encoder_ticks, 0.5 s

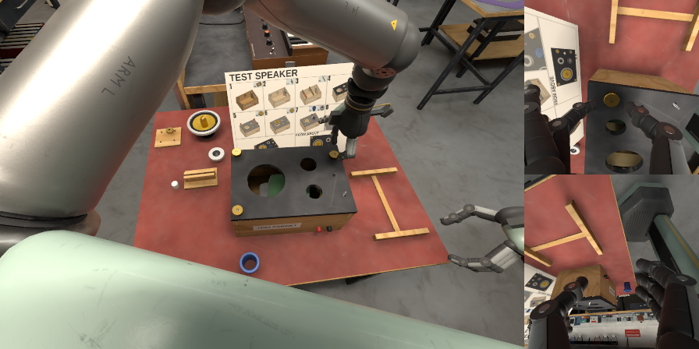R joints 111 91 -119 113 -73 30 -73, 363 -371 963, -6 57 -82, -99 -11 0, 70, tips 0 -45 145, 23 44 147, 0 43 147, -23 43 147. L joints 118 -15 -131 75 -49 37 -156, 548 -97 986, 1 1 -100, -94 -35 -1, 37, tips 0 28 145, 23 -99 132, 0 -27 146, -23 -98 134. Torso joints 761. Base. Camera 122 12 1473, 52 12 -85, 23 -97 0
3312,3089,698,3332,1215,2389,1218,70,0,-45,145,23,44,147,0,43,147,-23,43,147,3388,1882,561,2901,1491,2469,274,37,0,28,145,23,-99,132,0,-27,146,-23,-98,134,761,0,0,2048

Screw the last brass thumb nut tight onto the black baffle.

3313,3089,699,3333,1214,2389,1219,71,0,-45,145,23,43,147,0,43,147,-23,44,147,3413,1977,614,2999,1431,2429,378,39,0,29,145,23,-102,129,0,-28,147,-23,-102,130,760,0,0,2048
